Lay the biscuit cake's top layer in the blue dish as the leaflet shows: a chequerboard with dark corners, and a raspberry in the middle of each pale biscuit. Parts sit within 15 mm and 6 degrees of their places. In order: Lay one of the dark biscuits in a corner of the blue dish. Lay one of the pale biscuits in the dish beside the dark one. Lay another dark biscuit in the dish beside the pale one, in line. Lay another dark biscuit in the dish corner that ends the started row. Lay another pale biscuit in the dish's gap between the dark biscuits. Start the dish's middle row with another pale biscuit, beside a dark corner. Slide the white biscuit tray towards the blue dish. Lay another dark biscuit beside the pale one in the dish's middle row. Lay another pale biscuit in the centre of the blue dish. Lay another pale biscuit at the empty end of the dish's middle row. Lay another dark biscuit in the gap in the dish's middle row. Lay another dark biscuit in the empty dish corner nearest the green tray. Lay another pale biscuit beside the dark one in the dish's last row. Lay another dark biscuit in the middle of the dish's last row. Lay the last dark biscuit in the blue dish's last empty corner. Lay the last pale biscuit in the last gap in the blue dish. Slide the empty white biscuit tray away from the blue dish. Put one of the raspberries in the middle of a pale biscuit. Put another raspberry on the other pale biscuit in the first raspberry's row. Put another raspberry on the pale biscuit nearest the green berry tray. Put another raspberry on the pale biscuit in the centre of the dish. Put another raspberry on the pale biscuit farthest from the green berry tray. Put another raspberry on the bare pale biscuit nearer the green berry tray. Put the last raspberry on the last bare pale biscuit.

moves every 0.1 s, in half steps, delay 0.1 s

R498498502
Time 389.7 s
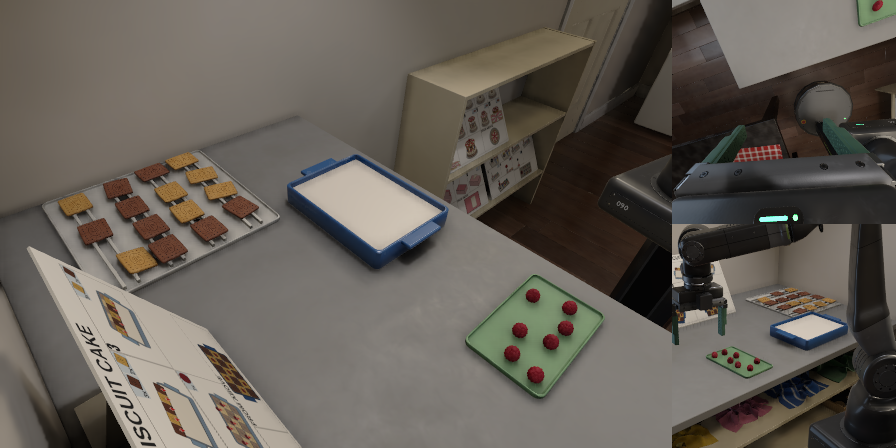C540 R686581334500600500451500587110e701487419

B502498500
B506492500
B511485500
B517477500
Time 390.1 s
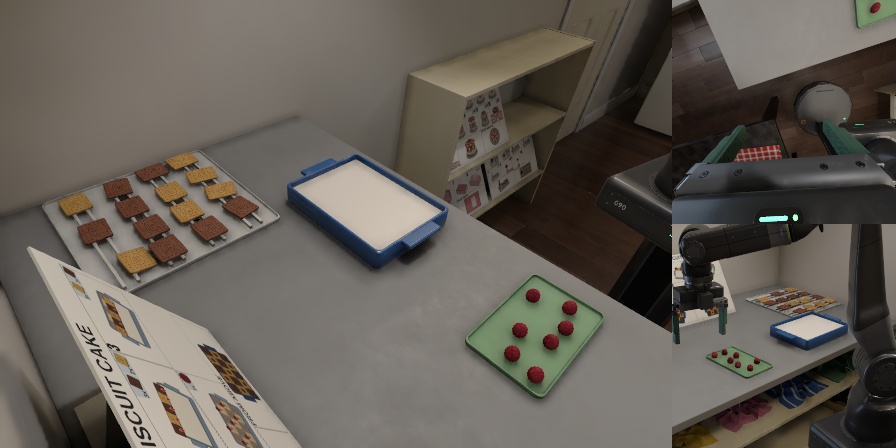C540 R683581336500600500451500587110e697487420

R496500503 B523469500
B528463500
B532458500
B535453500
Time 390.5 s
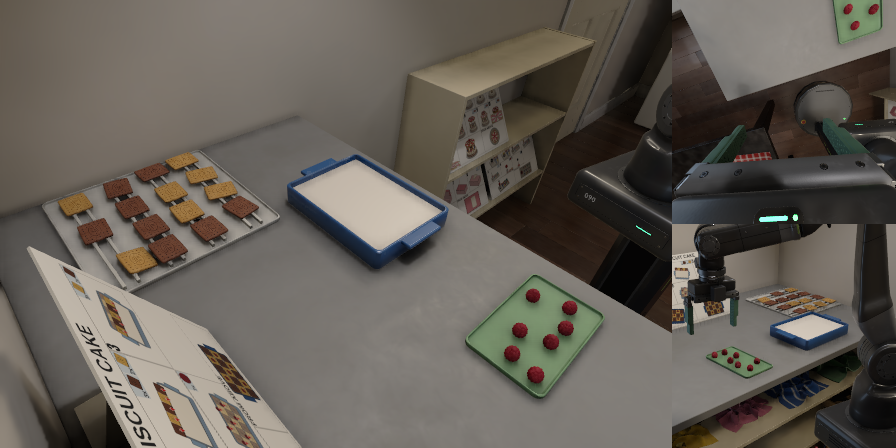C540 R665581343500600500451500587110e680487428

B538449500
B540446499
B541444499
B542444500
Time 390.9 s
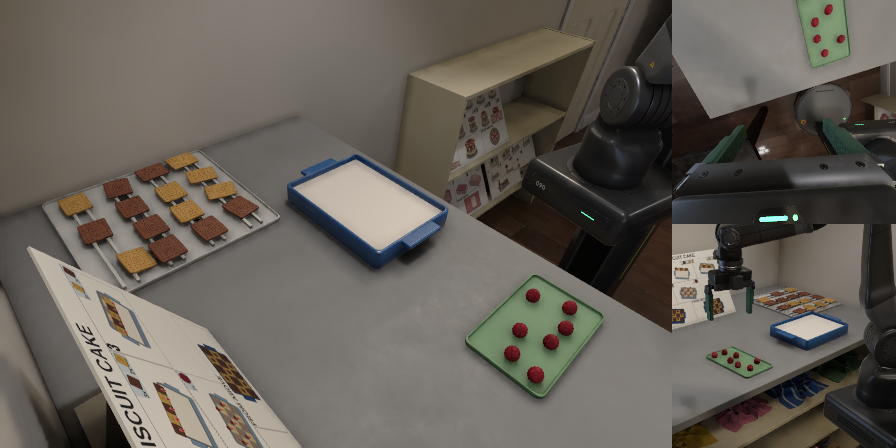C540 R639581355500600500451500587110e654487440

B541445500
B540447500
B538449500
B535453500
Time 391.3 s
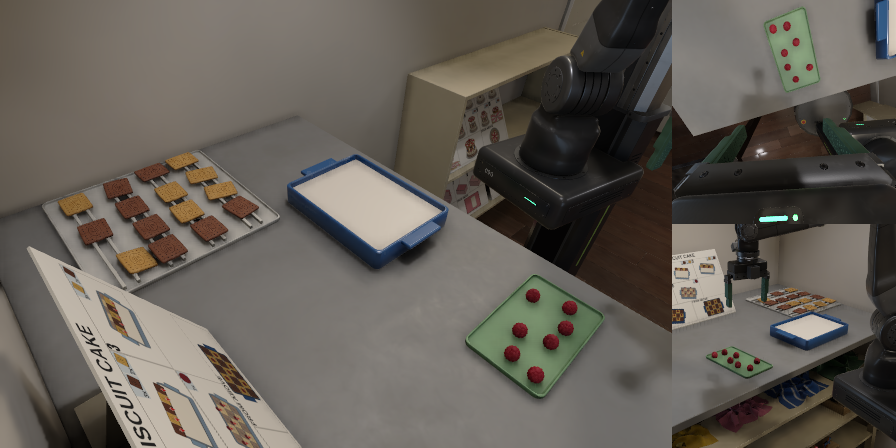C540 R616581365500600500451500587110e634487448

B531458500
B527464500
B522470500
B517477500
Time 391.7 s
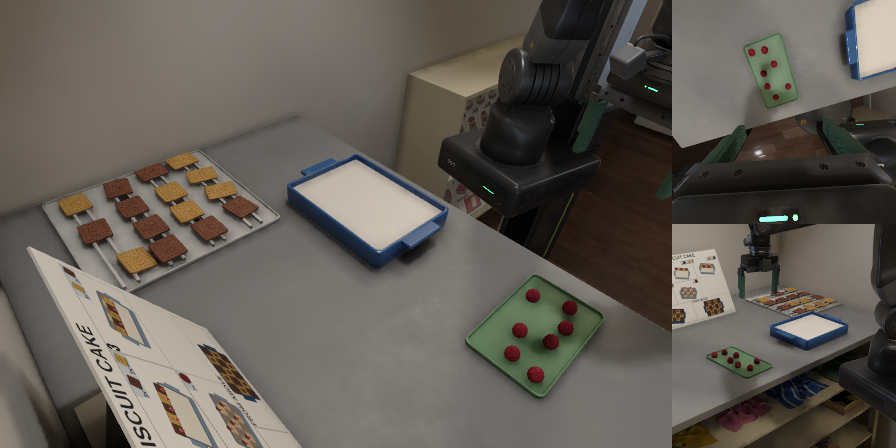C540 R594581375500600500451500587110e609487459

B512485500
B506493500
hold
hold
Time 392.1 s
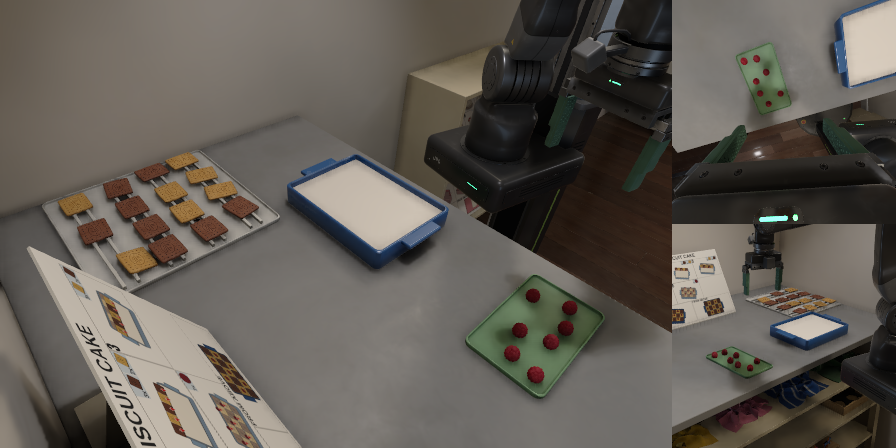C540 R589581377500600500451500587110e604487461

hold
hold
R483510507500504500460
R463524511500508500460
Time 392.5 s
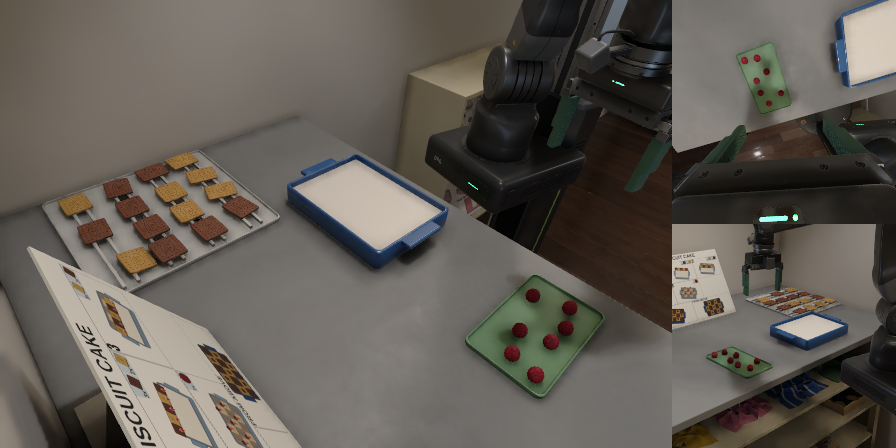C540 R589582377500600500452500588110e604487461

R432534518500516500460
R404538524500524500500
R389538528500530500460
R383536531500534500475
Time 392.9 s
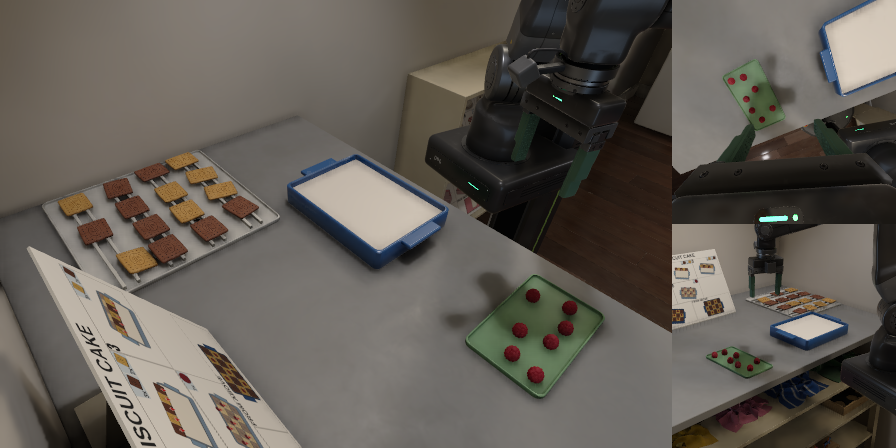C540 R573589381500600501464500593074e601488459

R381534532498534502500
R381534532498534502500
R381532532500534502500
R379532532500534502500
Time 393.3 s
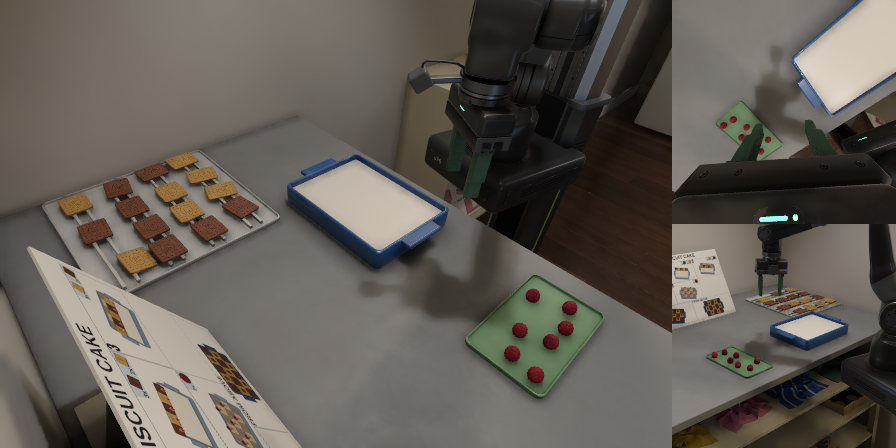C540 R548596387501600500489500599059e592490454

R381532532500534502500
R381532530500534502500
R381532530500534502500
R381534532500534500500
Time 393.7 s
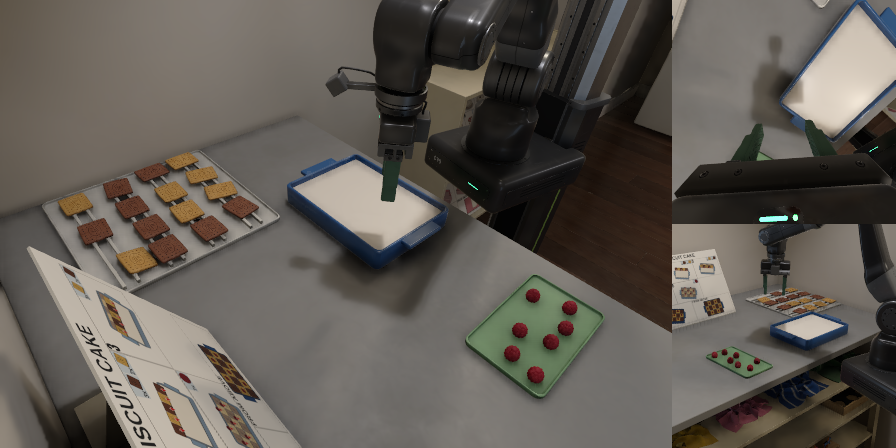C540 R519604394500600500517500599059e576496447

R383534531500532500500
R383536529500532502500
R383536529500532502500
R385538531500530502500
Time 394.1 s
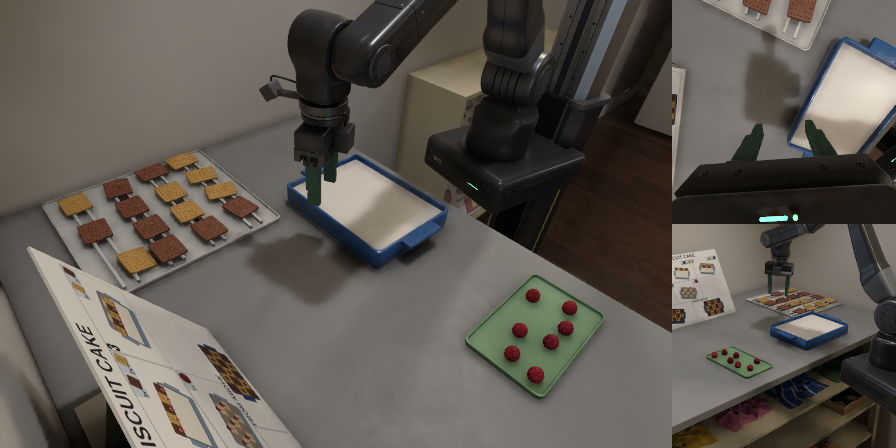C540 R494612400501600500540499592059e559505443

R387540531500528502500
R387544529498528502500
R389548528498526502500
R391554528500524502500
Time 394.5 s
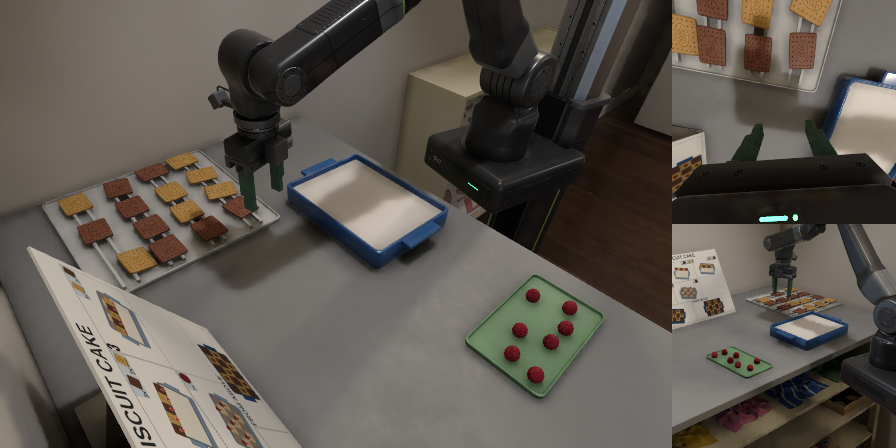C540 R472621405501600500556500583059e546514441

R397558525500520502500
R408560524500516502500
R436548517
R461534510500504502500
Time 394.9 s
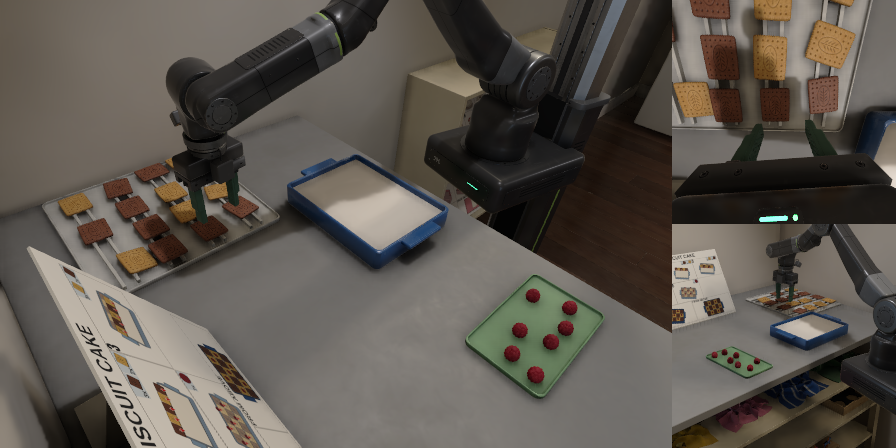C540 R450635411501600500567499574059e527534440

R484516502
R496504501
hold
hold
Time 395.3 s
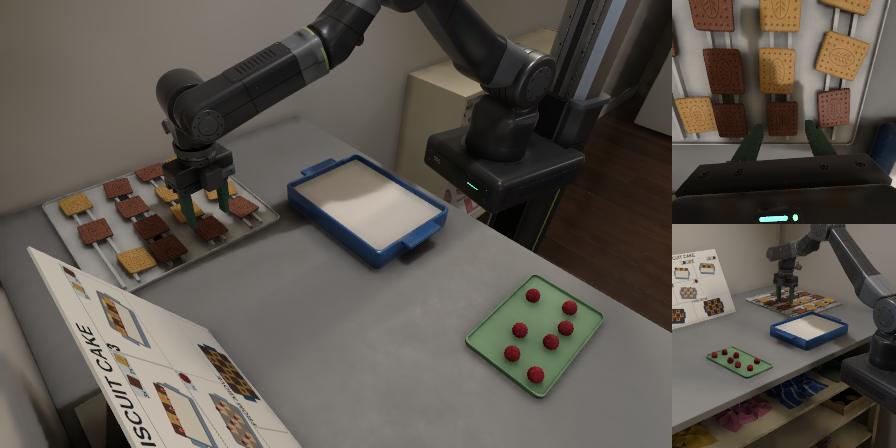C540 R447637411500600500568500573059e525536440

hold
hold
R502498502
R504496501
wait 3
R498514500498506500500
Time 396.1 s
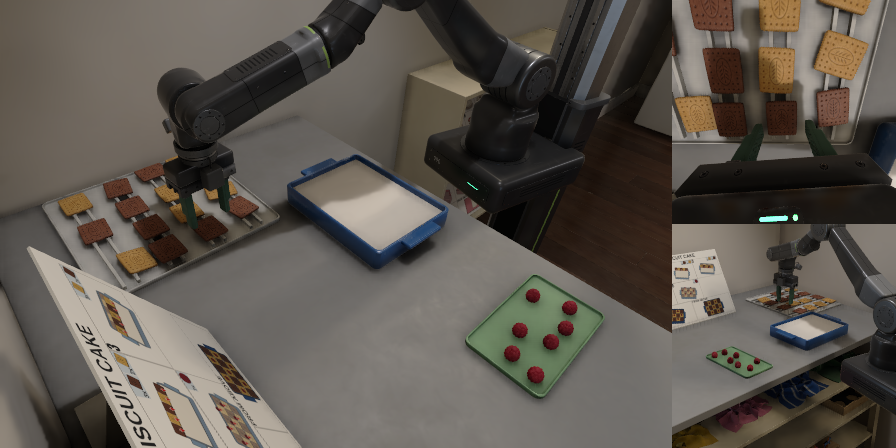C540 R448637411500600500568500573059e525536440

R494528501498512500500
R496530501500510500500
R498520500
R502512500
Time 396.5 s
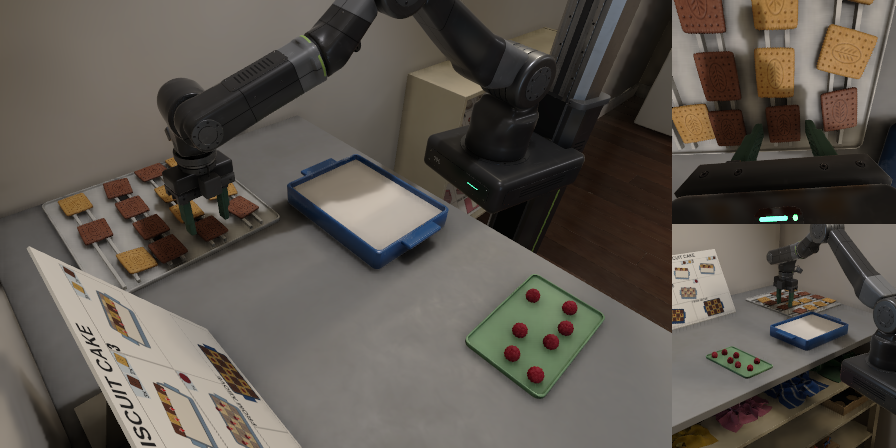C540 R447642411500600500572500569059e524539439

hold
hold
hold
R500500502500500500486
hold
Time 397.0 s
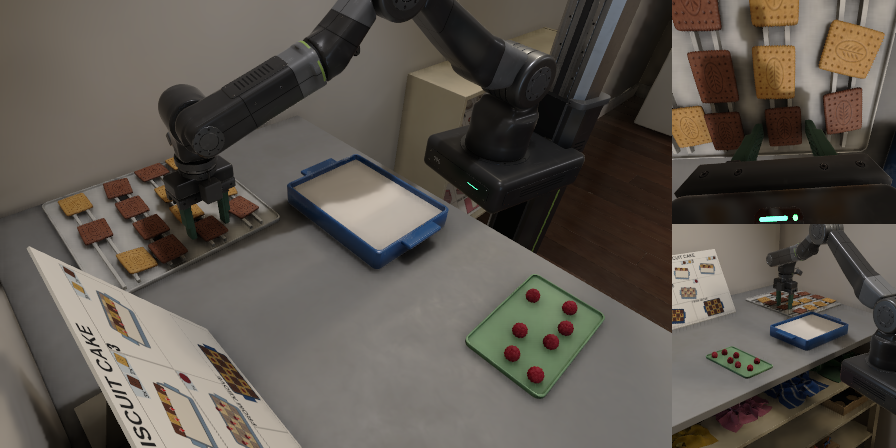C540 R447643411500600500572500569059e523540439

R502498502
hold
R502498500500500500496
hold
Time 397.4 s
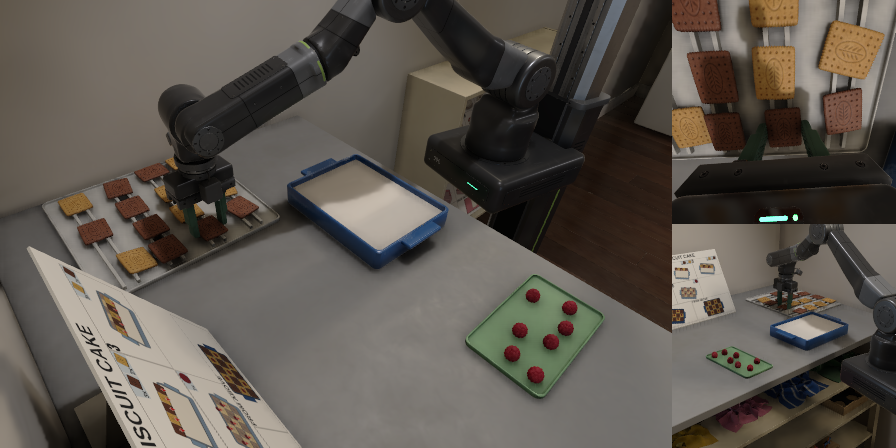C540 R447643411500600500572500569047e523540439

hold
hold
R508480501500498500500
R518462499498492500500
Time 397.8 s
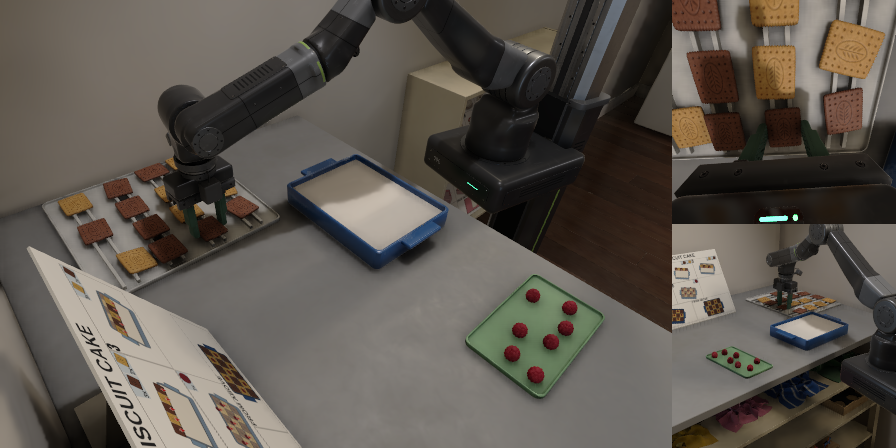C540 R447642411500600500572500570047e524539439

R550450495496472503500
R583450490495452505500
R607456486495436505500
R615468485492428503500
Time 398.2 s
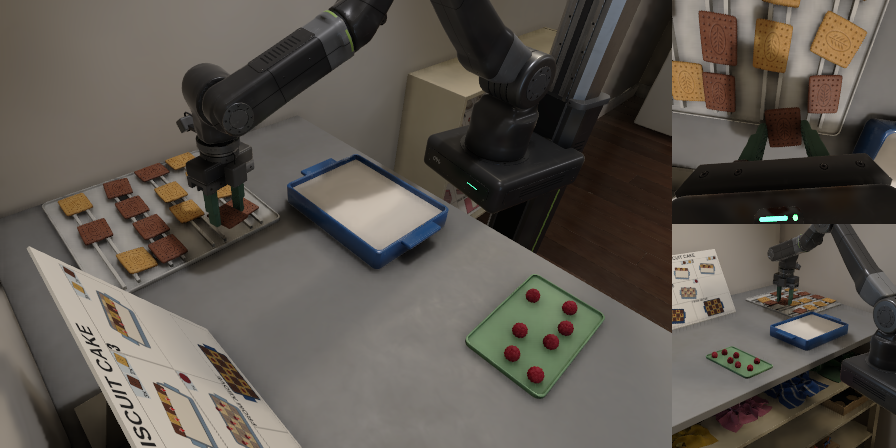C540 R462632409498600496546505589047e536523441

R617478485492426501500
R619484485492428501500
R621490484492428499500
R623494486492428497500
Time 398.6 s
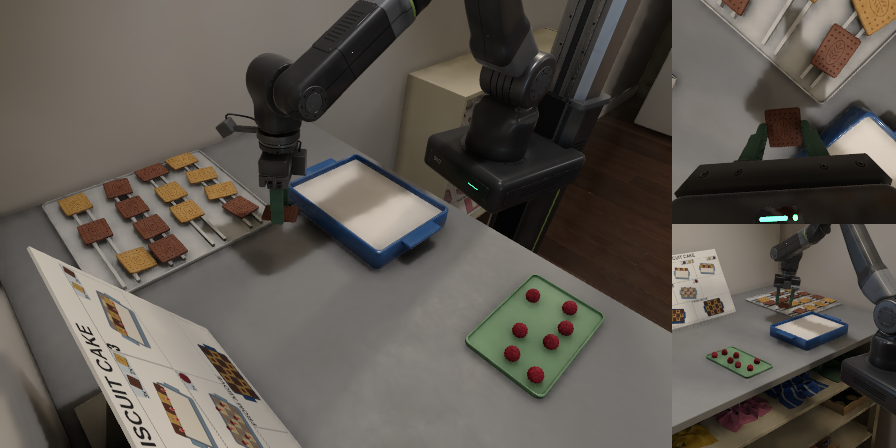C540 R485629406499600490500510600047e547512443

R623498486492430497500
R621500486492434497500
R619504487493440495500
R611508488495448495500
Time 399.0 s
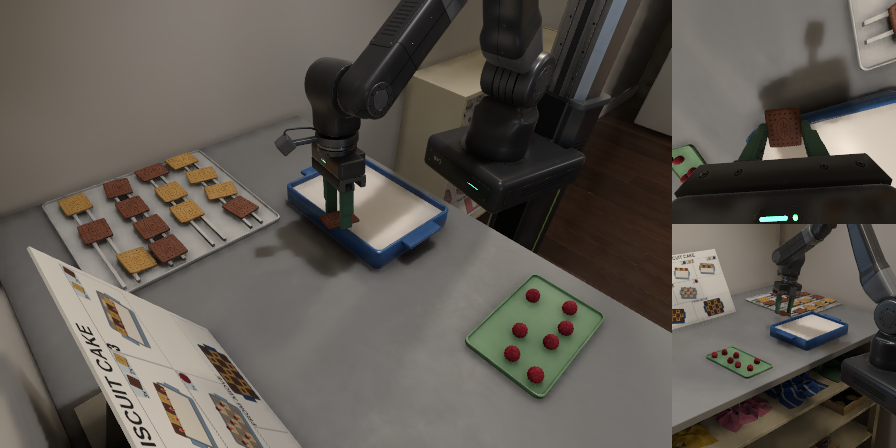C540 R514629402508599486447517583047e562503444

R582510492495466497500
R552510496498484498500
R524506498
hold
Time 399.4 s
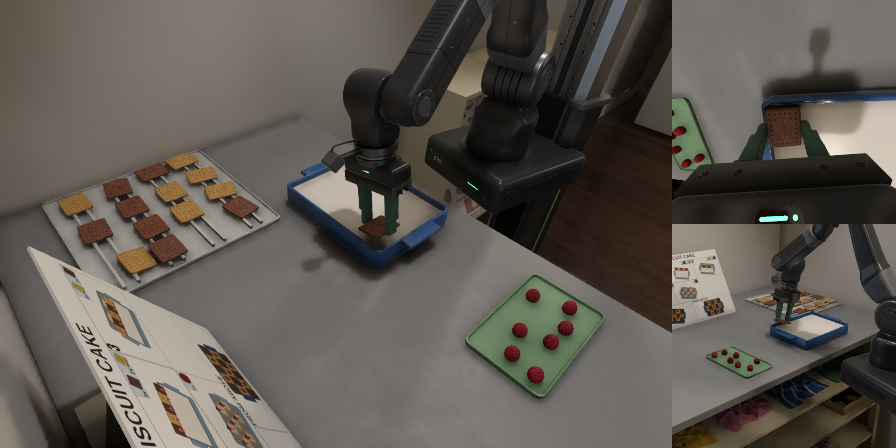C540 R526631401512598486435519573047e567501443

R500498502500500498500
hold
hold
R502510502
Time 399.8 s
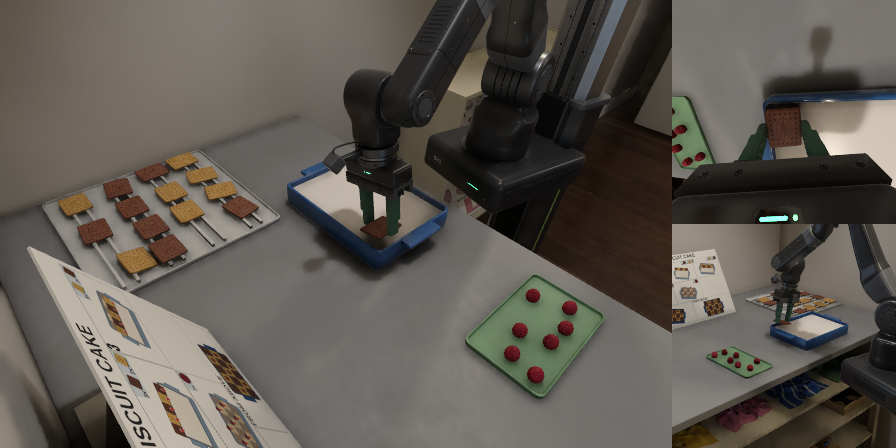C540 R526631401513598486435519573047e567501443

R504522501
R502522502
R502516502
R500508502
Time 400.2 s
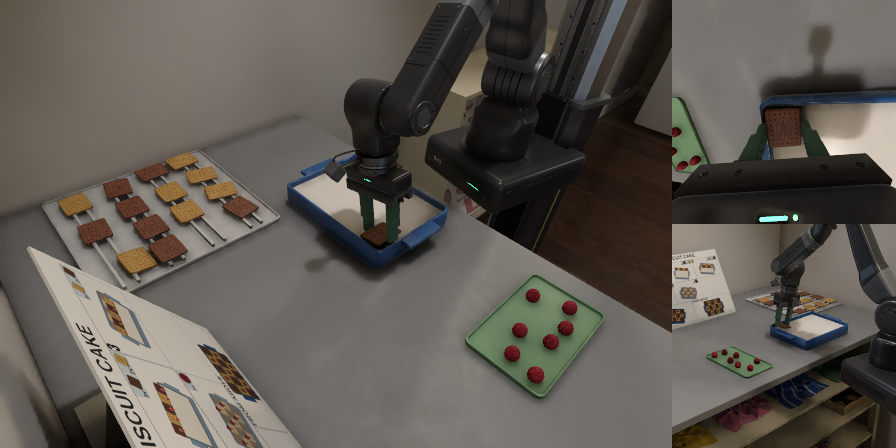C540 R527636401513598486435519573047e565503441

hold
hold
R502498502
R502498502500500502510
R502498502500500502506
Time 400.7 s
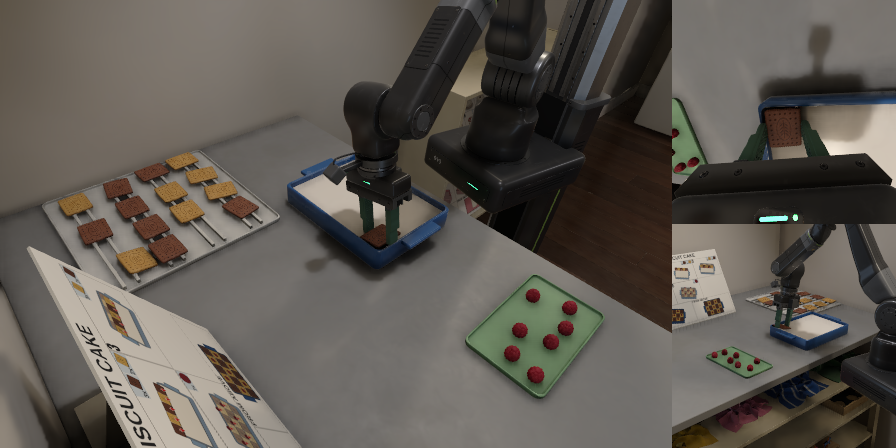C540 R527636401512598486435519573047e565503440

hold
hold
hold
hold
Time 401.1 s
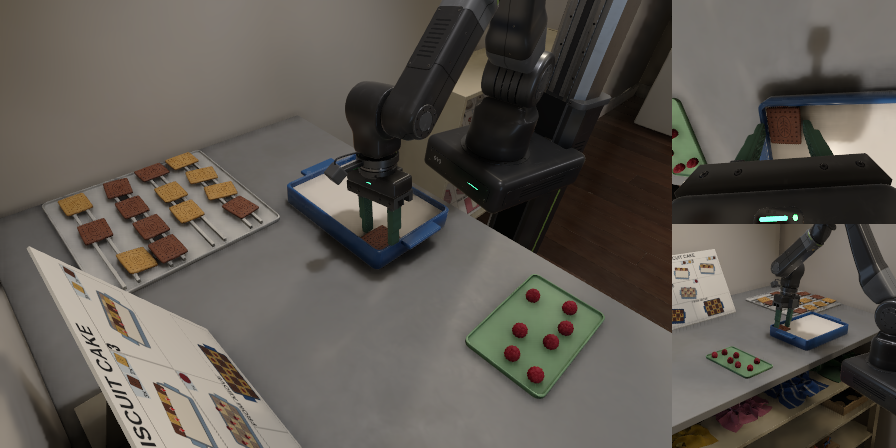C540 R527636401512598486435519573053e565503440

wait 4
R500500502
hold
R500498502
hold
hold
R498482502
R487466506500506500507
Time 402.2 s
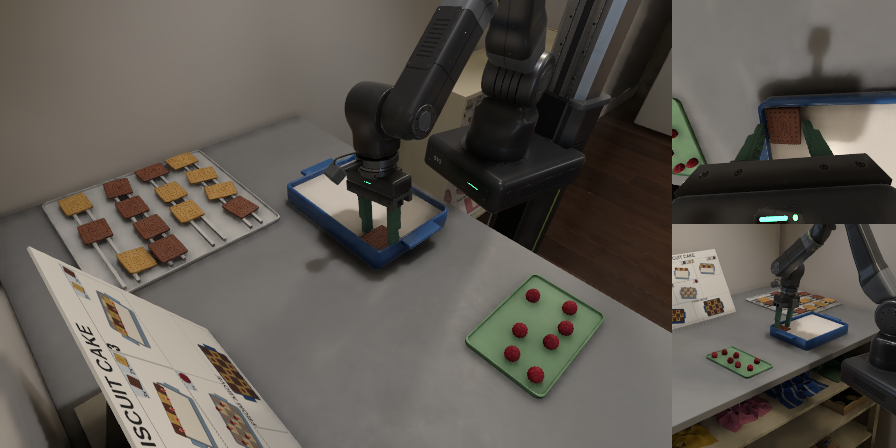C540 R527636401512598486435519573053e565503440

R450464515502526502500
R410474523505546503500
R385486527507558503500
R381494530507564503500
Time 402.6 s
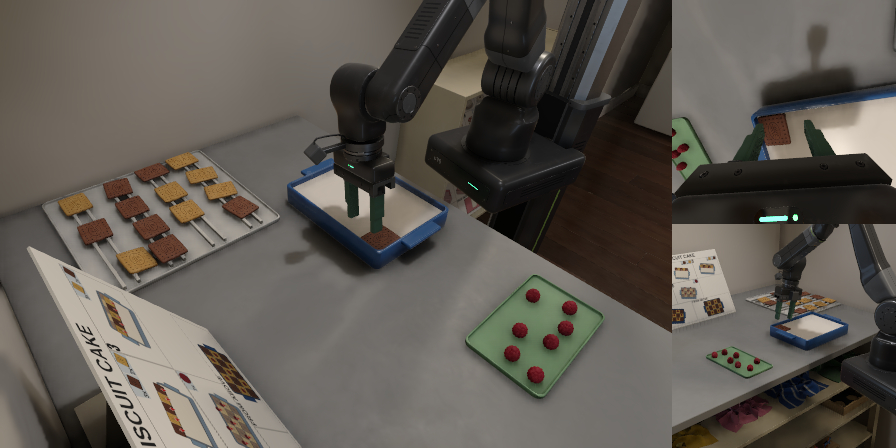C540 R513629404507599486453516587060e561503445

R381498532507566503500
R381500532508566503500
R381504532508566501500
R383506531508564501500
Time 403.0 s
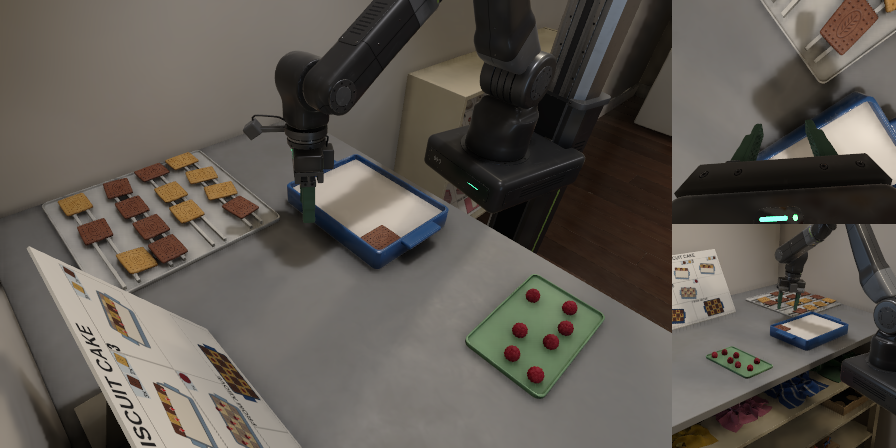C540 R487629410500599490500510599060e548510445

R383508531508564499500
R383510531508562499500
R383512531506558499500
R387514529506556499500
